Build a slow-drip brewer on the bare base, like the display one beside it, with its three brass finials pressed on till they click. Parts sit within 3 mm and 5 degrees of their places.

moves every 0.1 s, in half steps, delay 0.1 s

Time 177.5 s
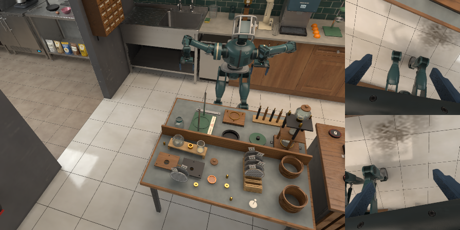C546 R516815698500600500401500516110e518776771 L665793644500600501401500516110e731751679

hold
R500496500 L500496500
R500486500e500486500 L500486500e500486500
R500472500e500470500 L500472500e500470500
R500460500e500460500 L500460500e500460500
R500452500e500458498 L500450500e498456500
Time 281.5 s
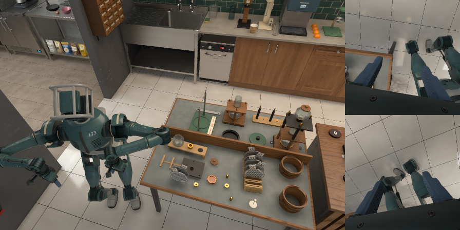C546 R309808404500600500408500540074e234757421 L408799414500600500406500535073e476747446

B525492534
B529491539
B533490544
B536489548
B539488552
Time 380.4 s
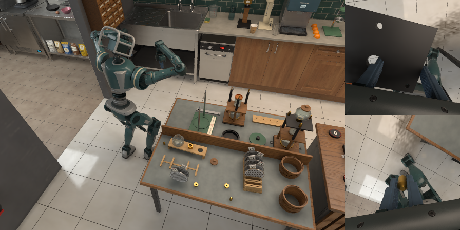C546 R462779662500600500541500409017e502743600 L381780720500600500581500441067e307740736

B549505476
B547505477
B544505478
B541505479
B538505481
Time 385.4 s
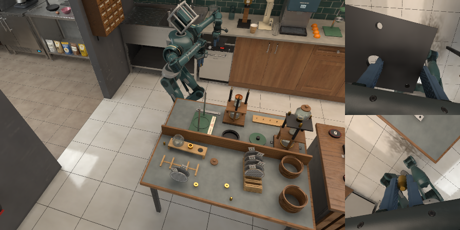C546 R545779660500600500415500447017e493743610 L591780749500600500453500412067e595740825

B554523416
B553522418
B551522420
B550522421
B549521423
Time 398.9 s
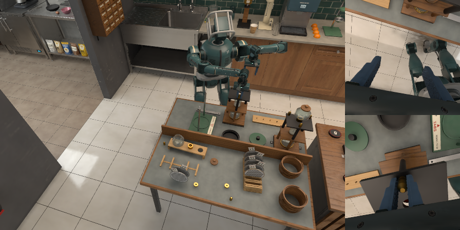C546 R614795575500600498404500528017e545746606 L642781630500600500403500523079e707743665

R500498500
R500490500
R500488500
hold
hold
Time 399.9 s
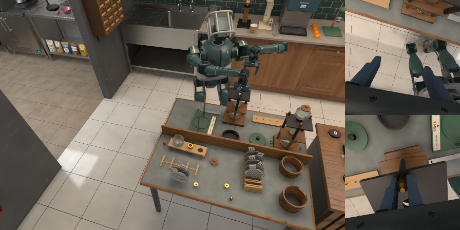C546 R614795575499600499404500528017e546746606 L642781630500600500403500523079e707743665

R500500500
hold
hold
R500496500
R500474500
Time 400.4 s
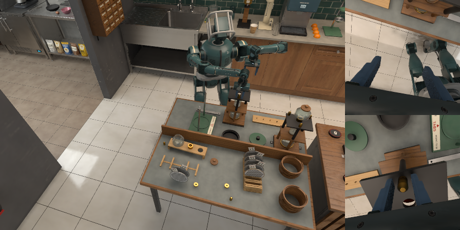C546 R614795575499600499404499528033e546746606 L642781630500600500403500523079e707743665

R500446502
R493420505e506458515
R485414510e494454515
R457440525e449464502
R426474541e406478490
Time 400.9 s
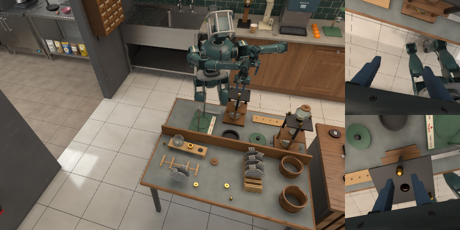C546 R611778577499600499404500528033e546738609 L642781630500600500403500523079e707743665

R409494549502500500500e388490490
R409502553e392496496
R411506553e395498505
R411506553502500500500
R409504553
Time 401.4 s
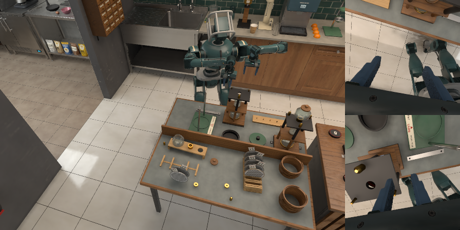C546 R588776590499600499404500528033e519735608 L642781630500600500403500523079e707743665

R409504551
R409506553
R411506553502500500500
R409506553
R411506551502500500500e411514549
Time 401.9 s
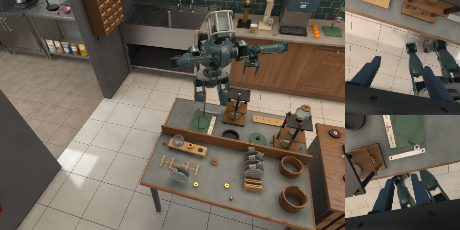C546 R563777604500600499404500527033e493738614 L642781630500600500403500523079e707743665

R420504546
R430504542
R446504531
R463502522
R483502510
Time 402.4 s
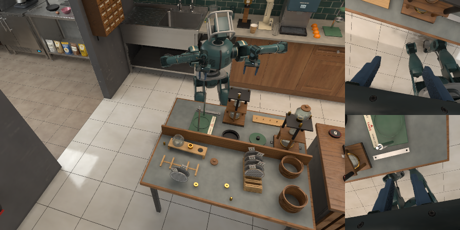C546 R544778615500600500404500528033e473742626 L642781630500600500403500523079e707743665

hold
R500500500
hold
hold
B499498499
B498495497
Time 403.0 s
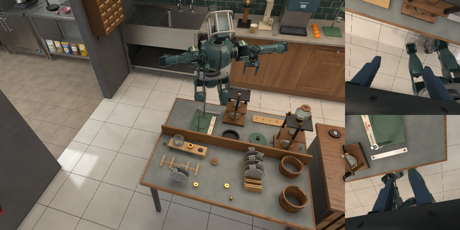C546 R543778615500600500404500527033e472743628 L642781630500600500403500523079e707743665

B498492494
B497489491
L500500500 B496485489
B495482487
B494479484
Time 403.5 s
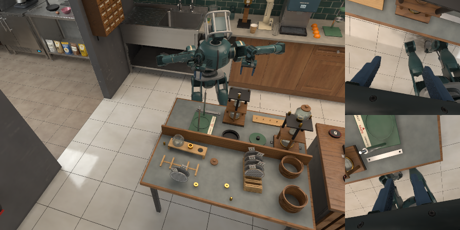C546 R535778617499600500405499530033e465743631 L634781629500600500403500526079e701743662

B493477482
B492474480
B491472479
B491469477
B490468475
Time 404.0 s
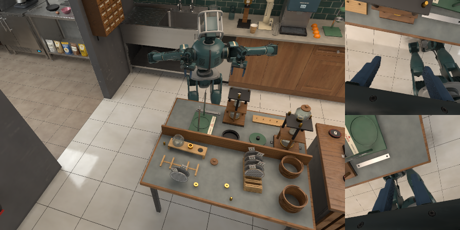C546 R514778623500600500407500537033e447743642 L614781627500600500406500533079e685743656

B489466474
B489464473
B489463472
B489463471
B488462471
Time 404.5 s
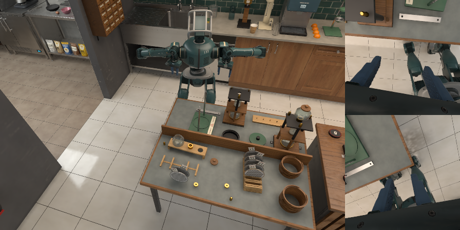C546 R484778635500600500412500548033e417743663 L584781628500600500410500544079e655743648

B488461471
B488461471
B488462471
B488462471
B489463471
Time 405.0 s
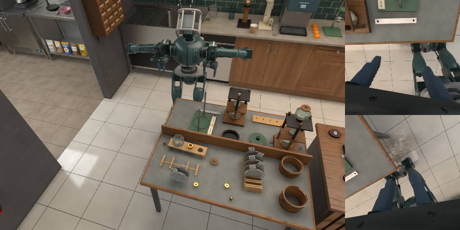C546 R459778649500600500417500556033e397743681 L557781632500600500415500553079e633743645

B489464472
B489466474
B490467475
B491469477
B491471478
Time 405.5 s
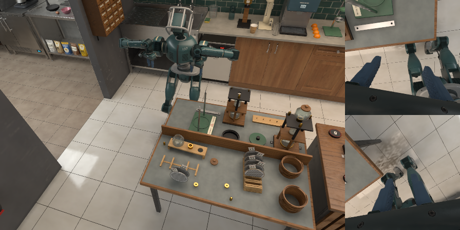C546 R435778665500600500423500564033e376743704 L531781638500600500421500561079e607743644

B492473480
B493476482
B494479484
B494482486
B495484488
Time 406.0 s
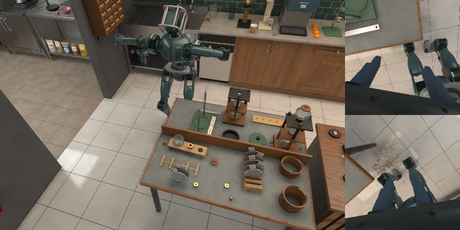C546 R419778678500600500428500570033e363743721 L513781644500600500425500566079e588743644

B496488490
B498491493
B499494496
hold
hold
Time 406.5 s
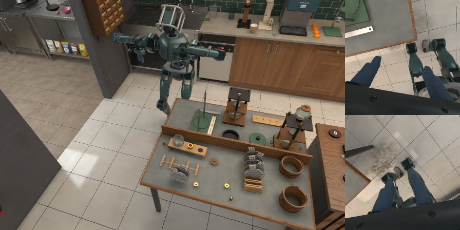C546 R413778683500600500430500572033e357743729 L506781647500600500427500568079e580743645

hold
hold
hold
hold
B501499501
B502498503
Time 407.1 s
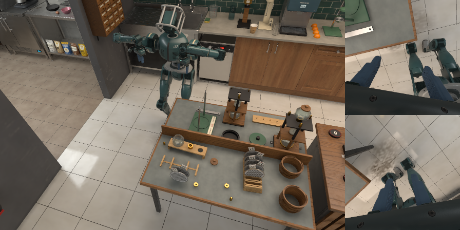C546 R413778683500600500430500571033e357743729 L506781647500600500427500568079e580743645

B503495506
B505493509
B506491512
B508490515
B509488517
